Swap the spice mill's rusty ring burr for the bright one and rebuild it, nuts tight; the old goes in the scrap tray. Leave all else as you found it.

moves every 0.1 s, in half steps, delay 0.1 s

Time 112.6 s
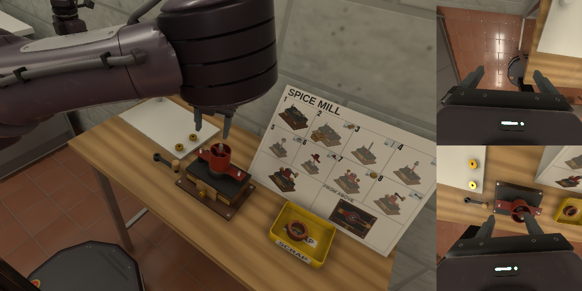C543 R497607381500600500597500474050e499517313 L385601464500600500580500440110e315513447

R436570563500458500500
R439576560502458502500
R443578557502460502500
R450580552502460500500
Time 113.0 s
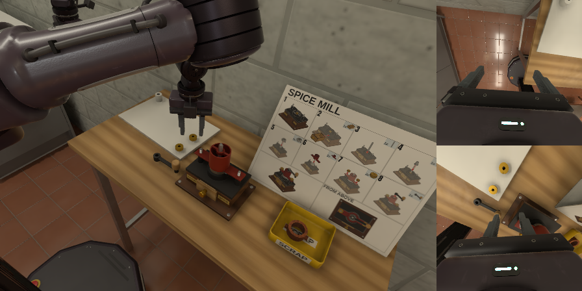C543 R484621394500600499600500502043e498520329 L384601464500600500580500440110e315513447

R458580544502458500500
R471568529502458500500
R484552514502462500500
R495526503502476500500
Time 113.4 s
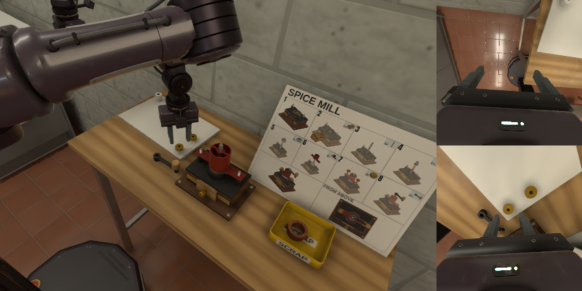C543 R475640404500600499593500537043e493529346 L384601464500600500580500440110e315513447

R500506498
hold
hold
hold
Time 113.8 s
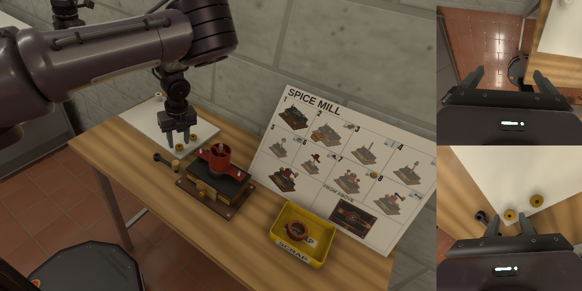C543 R474642405500600500590500544043e493529347 L384601464500600500580500440110e314513447

hold
hold
R502500498
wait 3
R499508496
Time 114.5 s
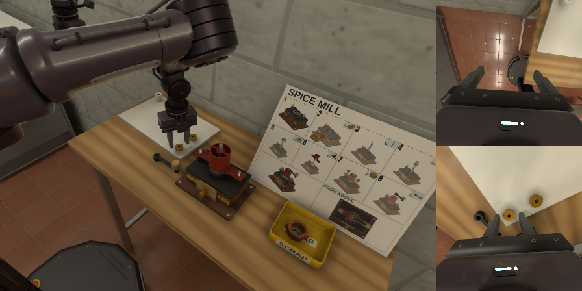C543 R475642405500600500590500544043e493529347 L384601464500600500580500440110e314513447

R499518496
R499522496
R500520498500500500460
R500512498500500500460
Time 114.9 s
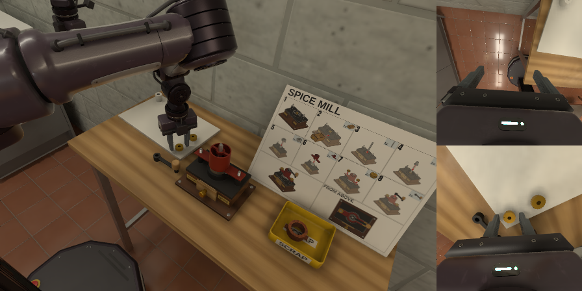C543 R474646405500600500590500544043e493531348 L384601464500600500580500440110e314513447

R500504498500500500460
hold
hold
R499498496502500500465
